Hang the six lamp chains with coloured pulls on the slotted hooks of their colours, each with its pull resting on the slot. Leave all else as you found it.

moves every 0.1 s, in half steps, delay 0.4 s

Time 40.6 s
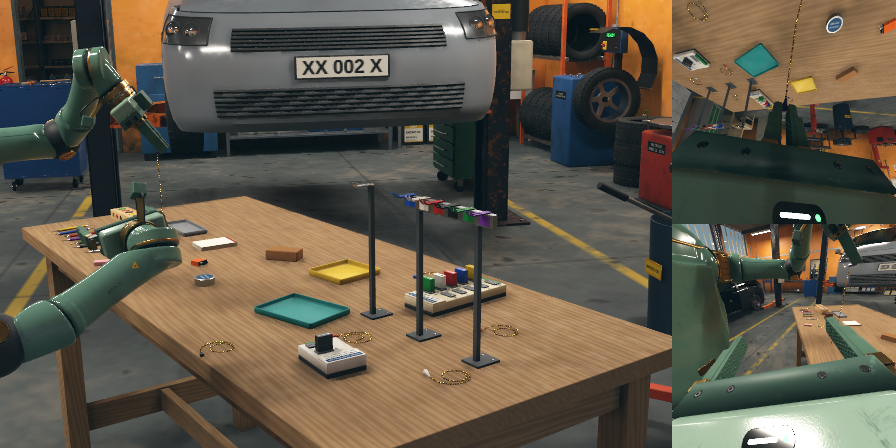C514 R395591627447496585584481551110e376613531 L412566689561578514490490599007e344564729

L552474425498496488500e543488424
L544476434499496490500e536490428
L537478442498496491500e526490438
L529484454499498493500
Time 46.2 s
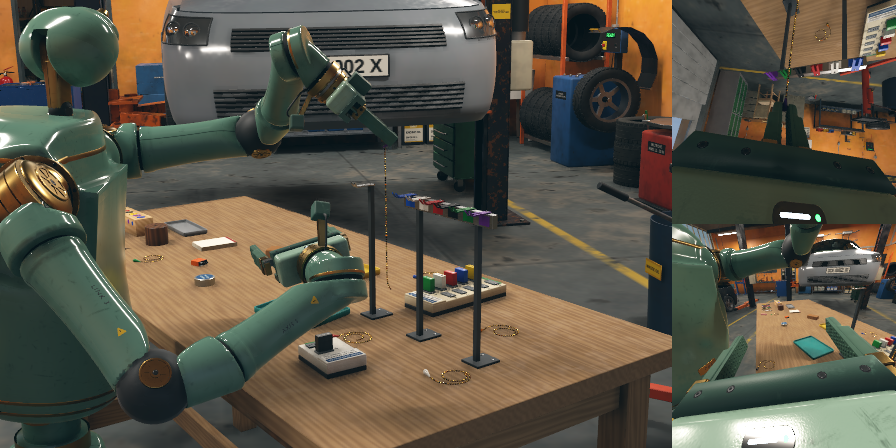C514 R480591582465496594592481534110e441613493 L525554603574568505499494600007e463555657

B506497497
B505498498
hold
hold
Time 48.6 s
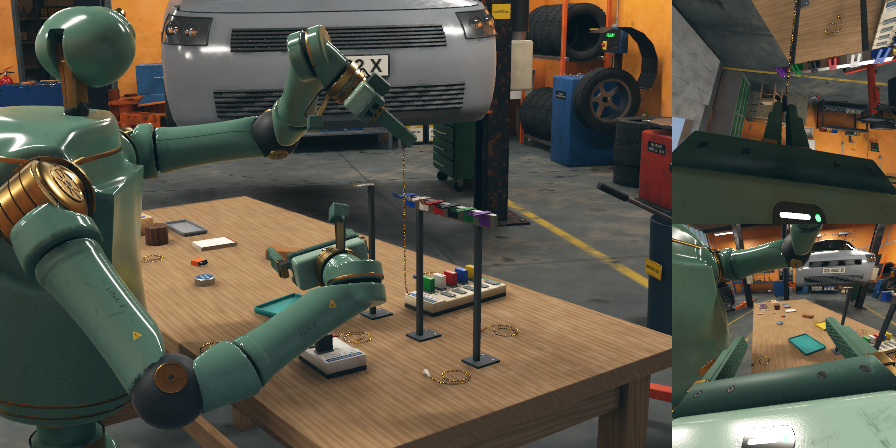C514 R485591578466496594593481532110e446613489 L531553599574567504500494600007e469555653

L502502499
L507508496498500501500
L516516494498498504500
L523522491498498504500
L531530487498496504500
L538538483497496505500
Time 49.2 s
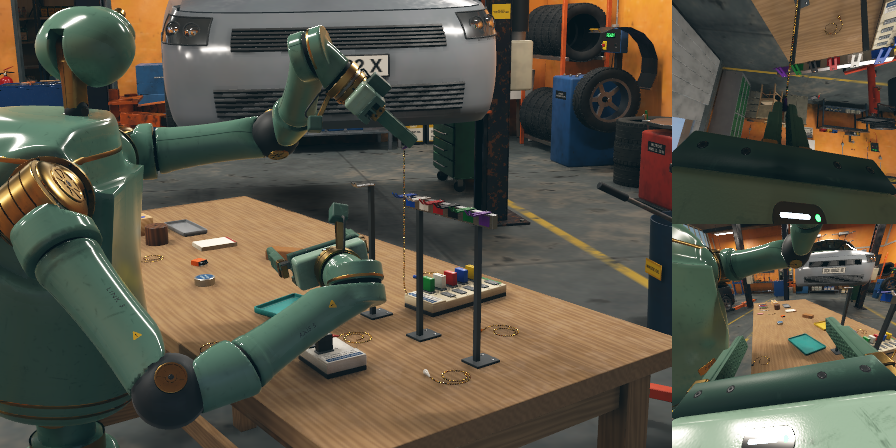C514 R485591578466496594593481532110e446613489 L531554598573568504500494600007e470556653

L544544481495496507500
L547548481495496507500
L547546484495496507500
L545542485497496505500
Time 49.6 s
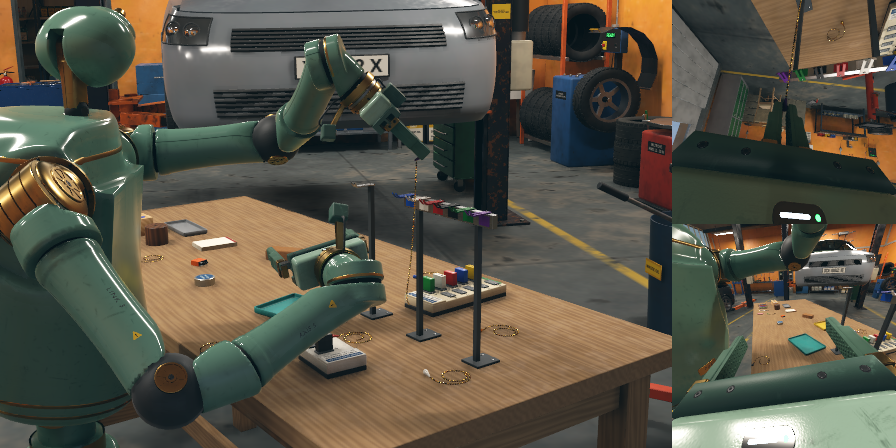C514 R485591578466496594593481532110e446613489 L538561596570571505498495600007e470558648

L539536488495496504500
L531530490497498503500
L522520495498498501500
L516512497498498501500
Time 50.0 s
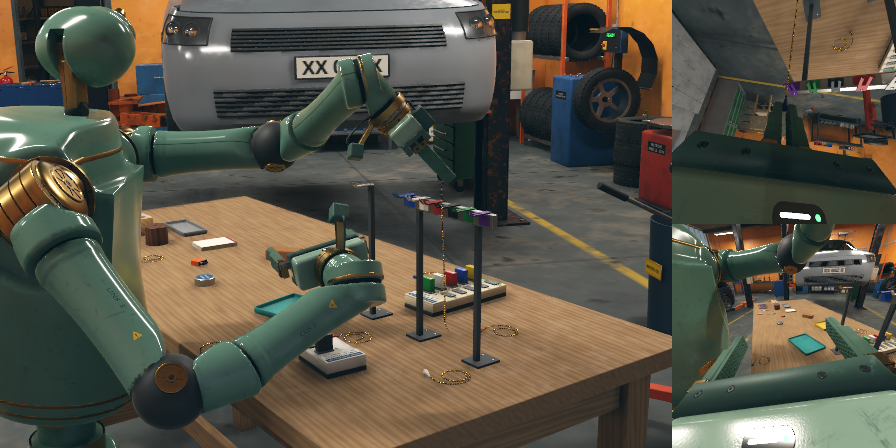C514 R486591578466496594593481532110e446613489 L548570593566575505495498600007e470560640

L510504499
L503500500
hold
hold
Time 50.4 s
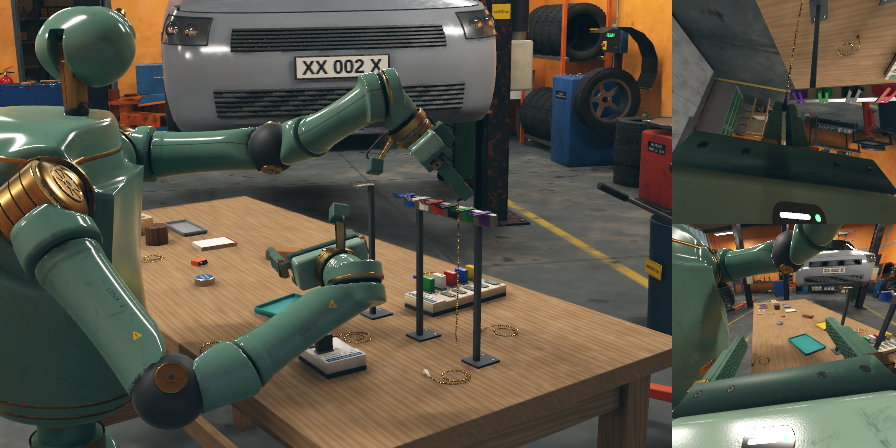C514 R486591578466496594593481532110e446613489 L553576591564577505493500600007e469559635

hold
hold
hold
hold
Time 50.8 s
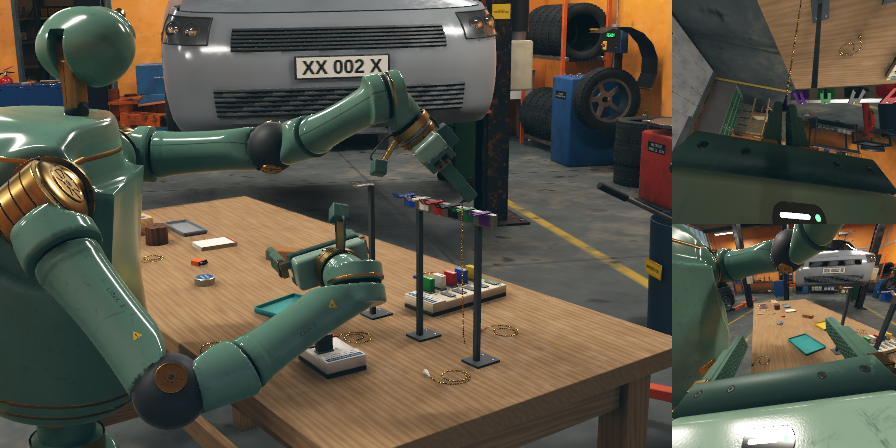C514 R485591578466496594593481532110e446613489 L554576591564577505493500600007e469559634

hold
hold
hold
hold
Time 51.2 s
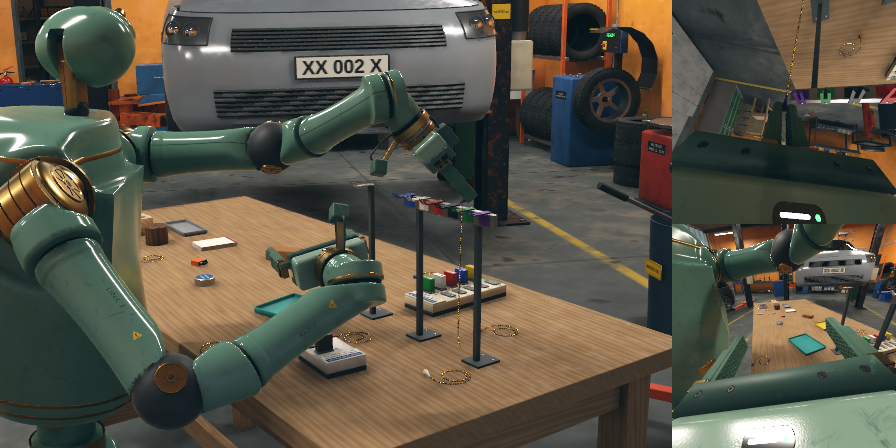C514 R486591578466496594593481532110e446613489 L554576591564577505493500600007e469559634

hold
hold
hold
hold
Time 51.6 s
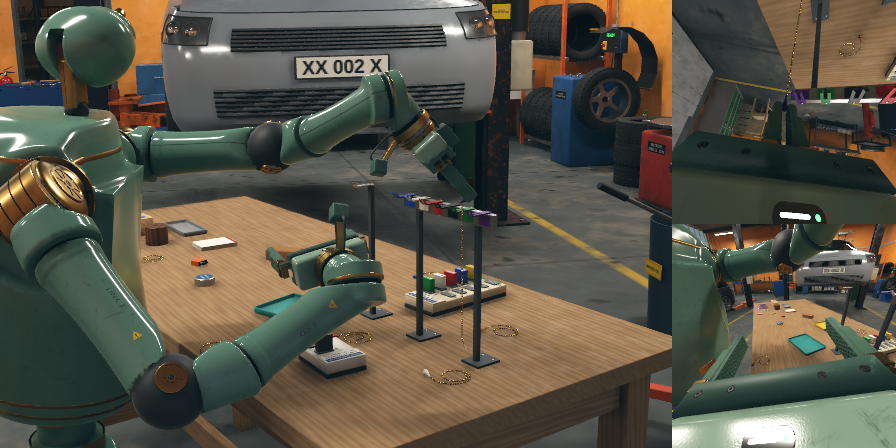C514 R486591578466496594593481532110e446613489 L554576591564577505493500600007e469559634

hold
hold
hold
L500502503
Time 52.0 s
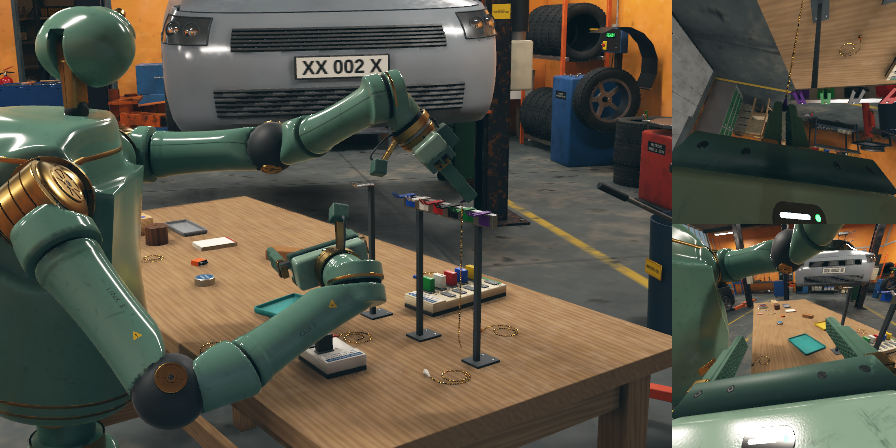C514 R486591578466496594593481532110e446613489 L554576591564577505493500600007e469559634

L502504506
L506506510
L510506512500500497500
L514504514501500492500
L517502514501500486500
L514502514500500479500
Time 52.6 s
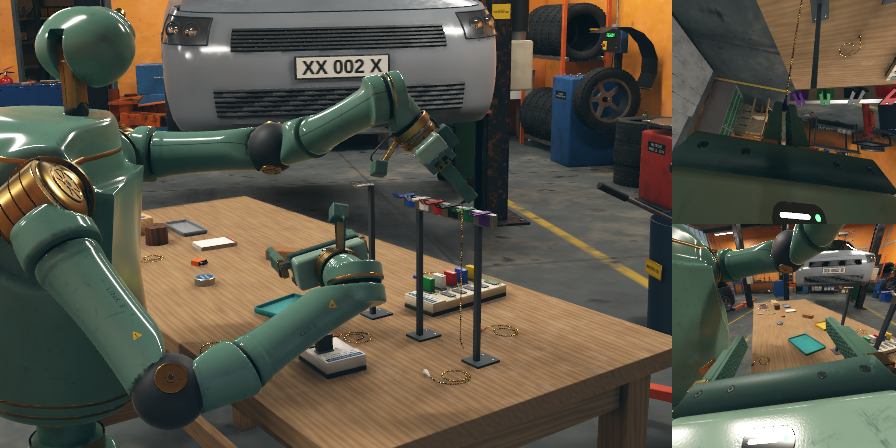C514 R485591578466496594593481532110e446613489 L554577592564577505493500600007e469560635

L512500511501500470500
L508498509501500467500
L505496506502502465500
L501496504503502463500
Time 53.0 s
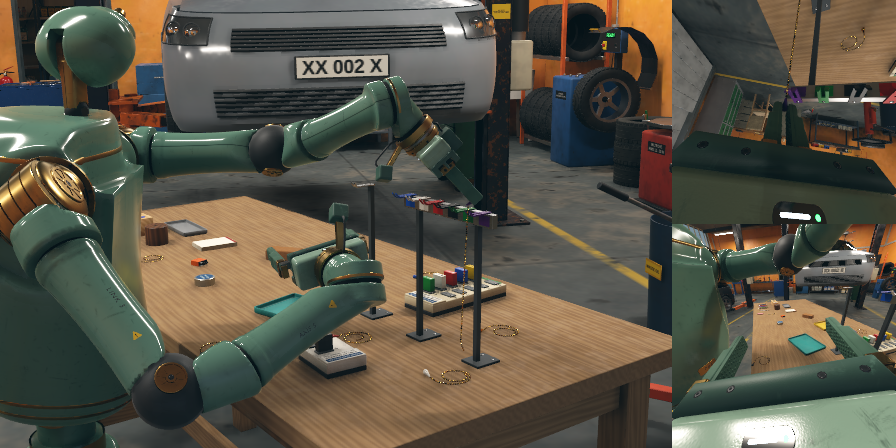C514 R486591578466496594593481532110e446613489 L558578595569572505493500600007e470563639

L500498503502500462500e497528537
L500502503500500463500
L498508504502500465500
L497510503503500466500
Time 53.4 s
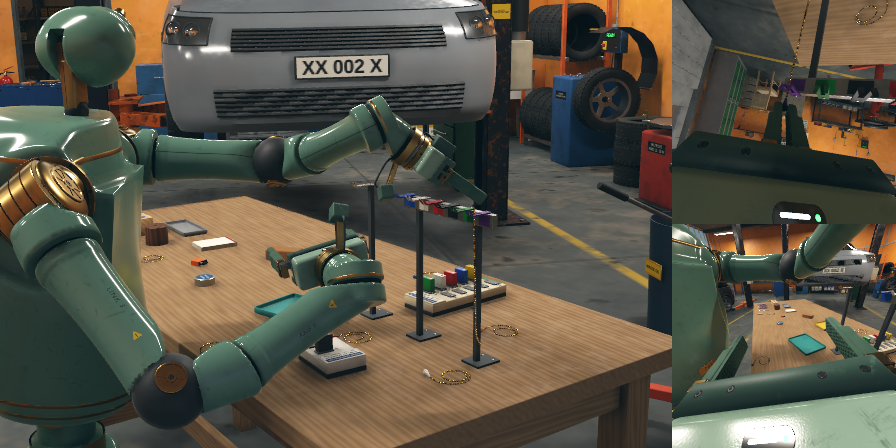C514 R486591578466496594593481532110e446613489 L559577596584553505494500600007e470570648

L496510501501500467500
L496506501501500476500
L496504501501500483500
L497500500501500492500
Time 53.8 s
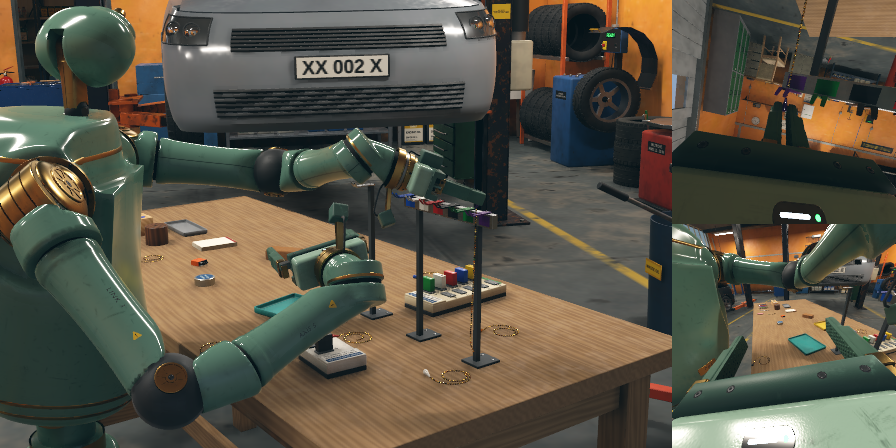C514 R486591578466496594593481532110e446613489 L559578597595530506493500600007e469577653

L497500500500500497513
hold
hold
hold
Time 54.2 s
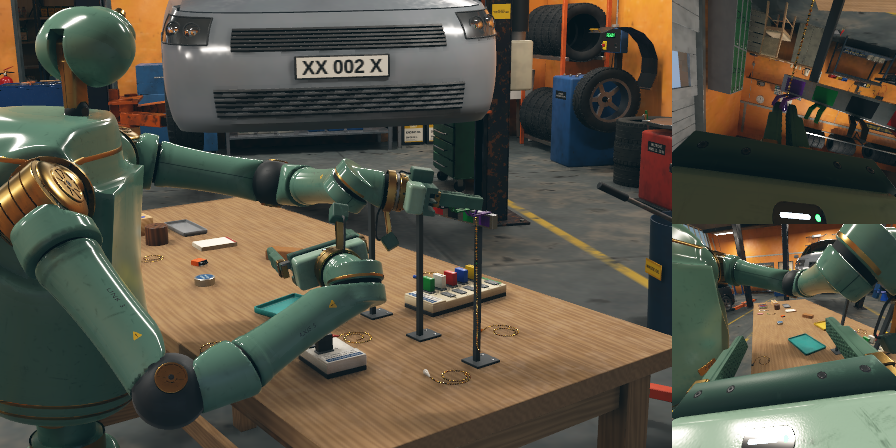C514 R486591578466496594593481532110e446613489 L559580597599514506494500600007e468580655

hold
hold
hold
hold
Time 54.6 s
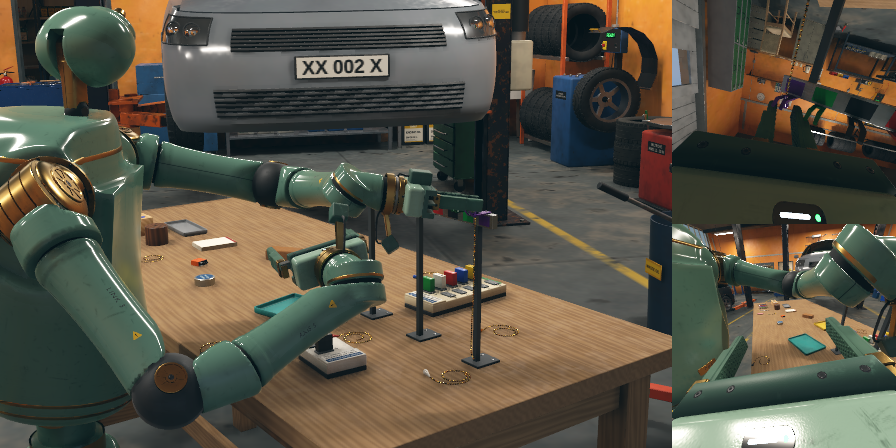C514 R485591578466496594593481532110e446613489 L559580597599514506494500600020e468581655

hold
hold
hold
hold
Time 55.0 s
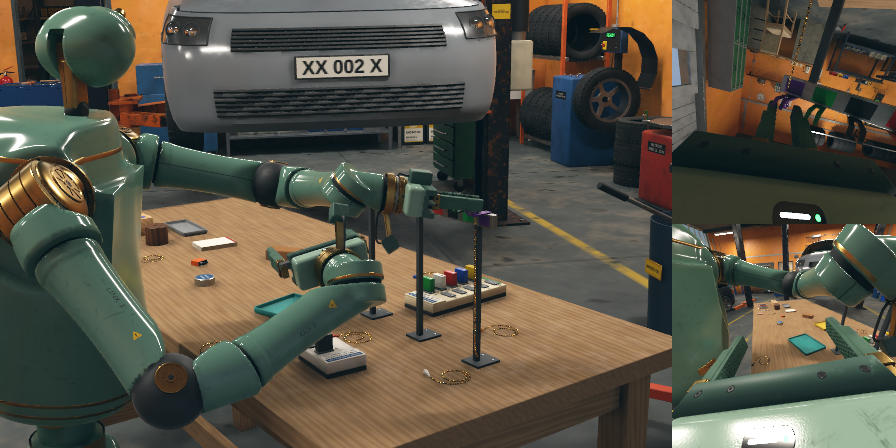C514 R485591578466496594593481532110e446613489 L559580597599514506494500600020e468580655

hold
hold
hold
hold
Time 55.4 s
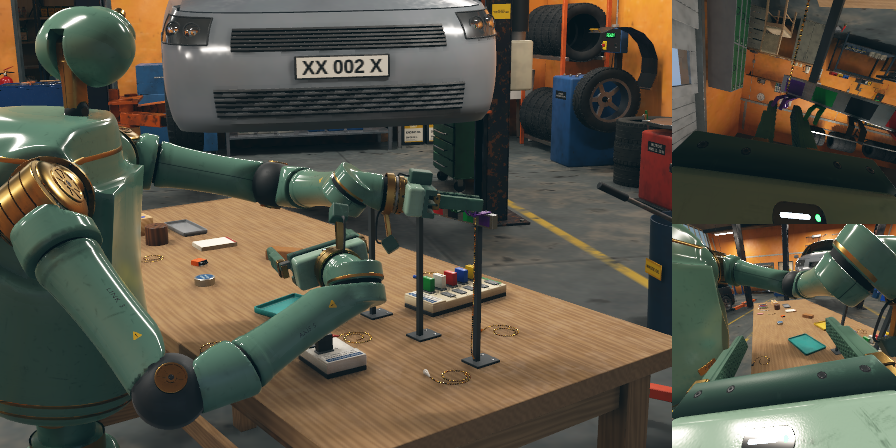C514 R485591578466496594593481532110e446613489 L559580597599514506494500600020e468580655

hold
hold
hold
hold
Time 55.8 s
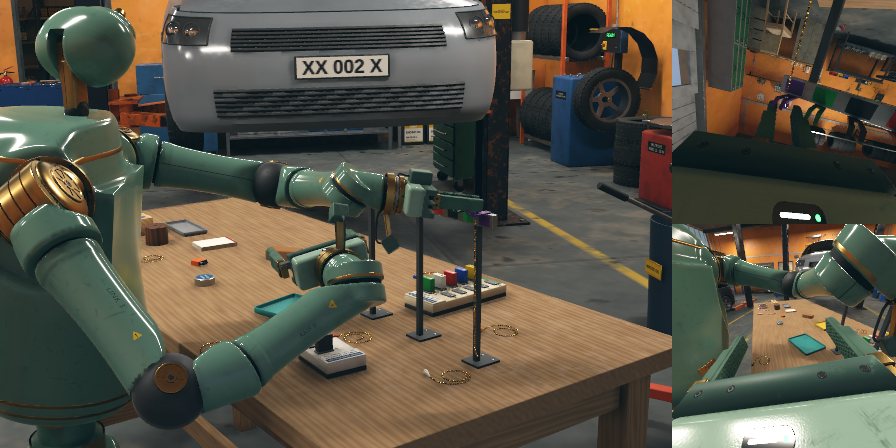C514 R485591578466496594593481532110e446613489 L559580597599514506494500600020e468580655

hold
hold
hold
hold
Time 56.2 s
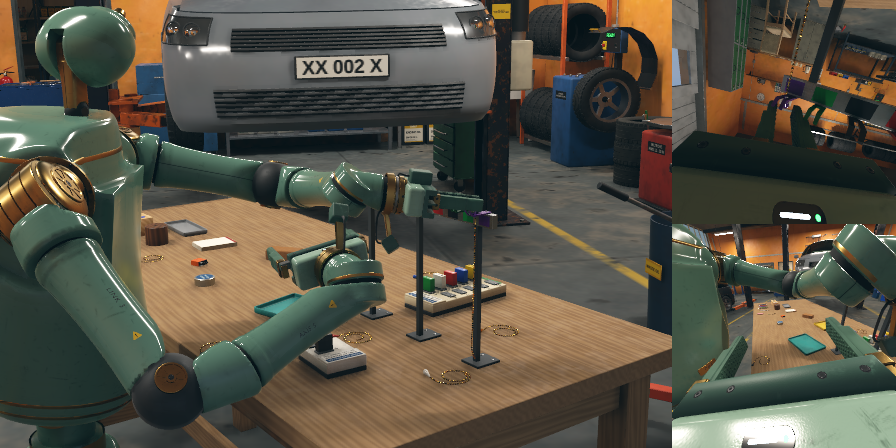C514 R486591578466496594593481532110e446613489 L559580597599514506494500600020e468580655

hold
hold
R497502500 L497494500
R495508497501500502500 L491486502
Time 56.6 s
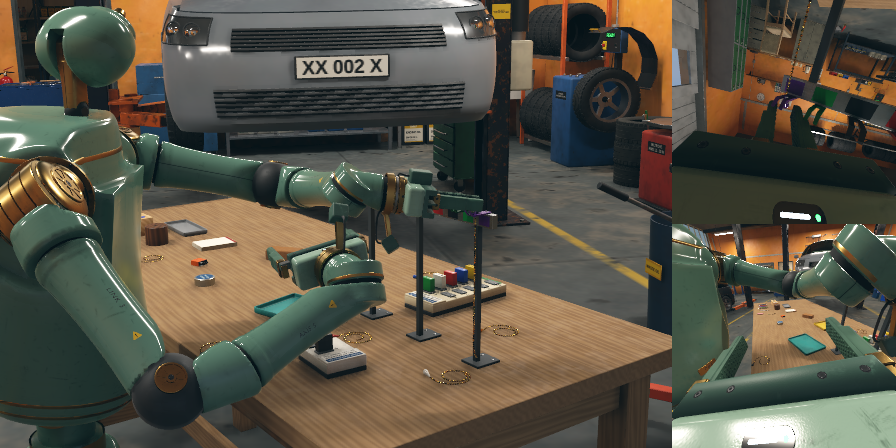C514 R486591578466496594593481532110e446613489 L559580597599514506494500600020e468580655

R492514494503500503500 L482480510497500500500
R489518493504500505500 L471476519494498502500e498496525
R490520495504500505500 L459476535490496506500
R490520495 L449476551486494509500
R490516495504500502500 L441484566482492513500
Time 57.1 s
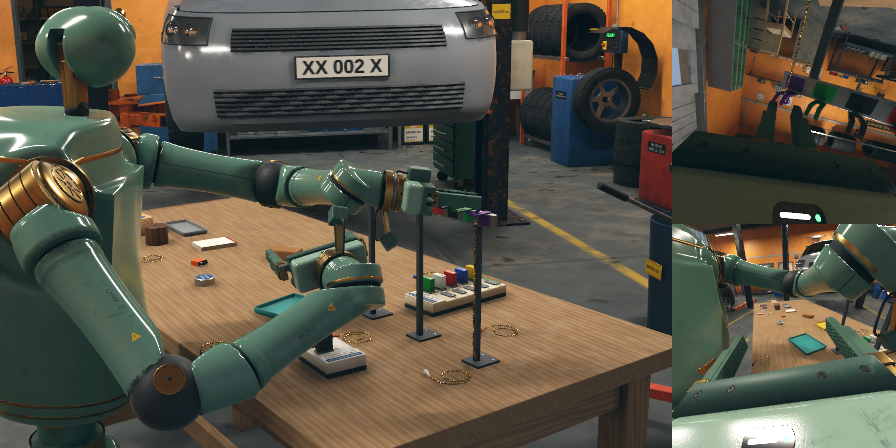C514 R485593578466495594593482532110e445614489 L557578598599514506494501600020e467580656

R492510496 L435490578479490515500e476522562
L432494587476488515500e472524563
L430494591476486515500e469526560
L430498588477486517500e469528553
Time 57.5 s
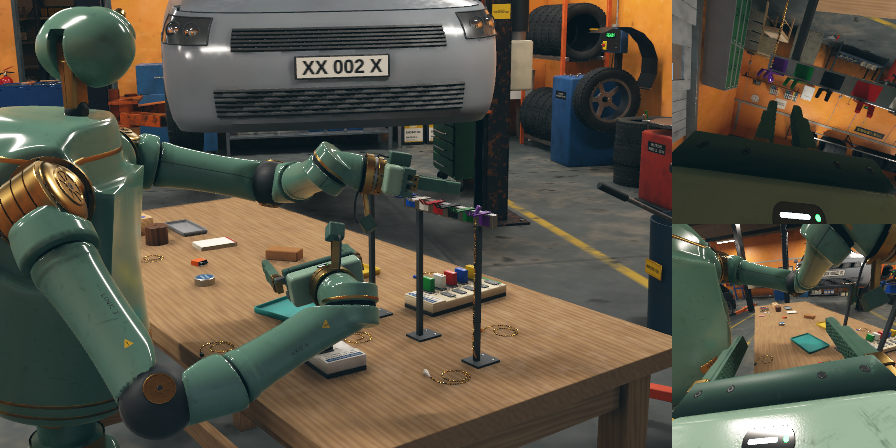C514 R483597576467491594593483532110e441616488 L547573607597521508490510599020e465583666

R500500500 L430498588477486517500e467524551
L429498589477484517500e465522548
L430498591479482515500e465516548
L430498591479480515500e463510549
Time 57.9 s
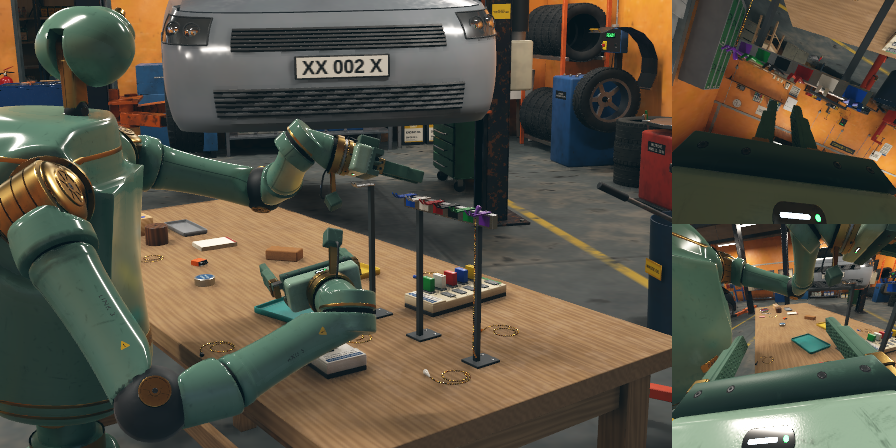C514 R483597576467491594593483531110e441616488 L532572625594533511480525595020e459588679

L432502589479480515500e460502555
L434508590479480515500
L437518590477480517500
L442530589477480517500
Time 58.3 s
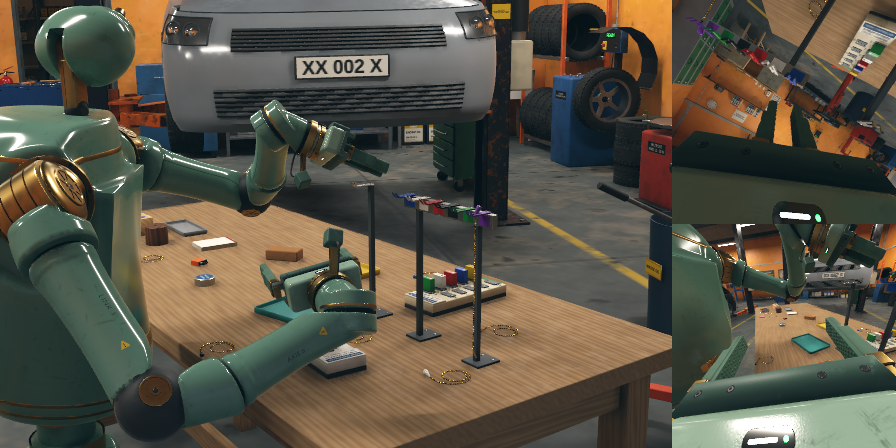C514 R483598576467491594593483531110e441616488 L517572643588544515467537587020e451591689

L447540589477478517500
L452552588477478519500e411498565
L454560588477478519500e405502555
L457564589479476518500
